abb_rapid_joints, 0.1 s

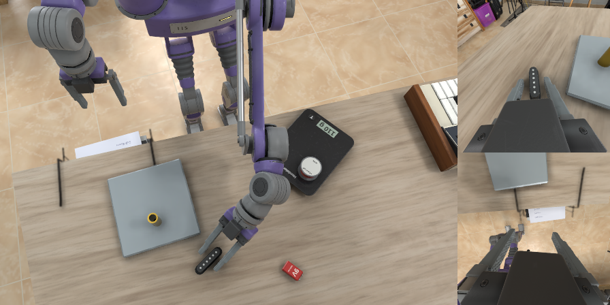R joints 23 0 108 3 83 -10, 349 -332 197, 0 0 -100, -22 -97 0, 80. L joints -16 75 102 44 52 -67, 740 -194 18, 35 -70 -62, -89 -45 0, 43. Torso joints 283. Camera 841 -186 900, -37 12 -92, 30 95 1
T_ROB_R: MoveAbsJ [22.7,0.4,108.3,3.1,82.7,-10.0], vmax, fine, tool0;
T_ROB_R: g_MoveTo 80.0;
T_ROB_L: MoveAbsJ [-16.0,75.2,102.3,44.2,52.2,-66.6], vmax, fine, tool0;
T_ROB_L: g_MoveTo 43.2;
Set_torso [282.7];

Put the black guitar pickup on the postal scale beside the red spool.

T_ROB_L: g_MoveTo 3.2;
